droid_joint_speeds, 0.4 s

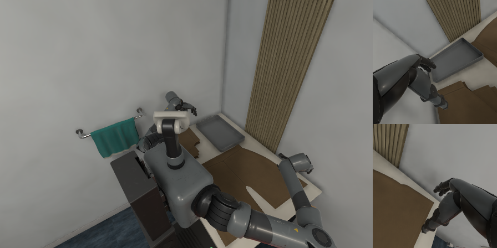R joints 50 67 -59 104 46 -61 60, 652 -250 146, -1 0 -100, 100 -6 -1, 94, tips 17 -9 123, 29 101 125, 6 102 125, -18 102 121. L joints -8 45 34 136 57 -99 12, 419 436 263, 0 0 -100, -100 0 0, 94, tips 17 9 123, 29 -101 124, 6 -102 125, -18 -102 121. Torso joints 588. Base. Camera -132 -390 1034, 41 65 -64, 81 -59 -8

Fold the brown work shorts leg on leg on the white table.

[0.02, -0.06, -0.01, -0.09, 0.00, 0.02, -0.04, 0.42, 0.000, 0.039, 0.000, -0.003, -0.035, 0.000, 0.000, -0.038, 0.000, 0.003, -0.038, 0.000, 0.19, 0.09, -0.49, 0.02, -0.25, 0.09, 0.36, 0.41, 0.000, -0.036, 0.000, -0.003, 0.039, 0.001, 0.000, 0.038, 0.000, 0.003, 0.039, 0.000, 0.000, 0.000, 0.000, 0.000]
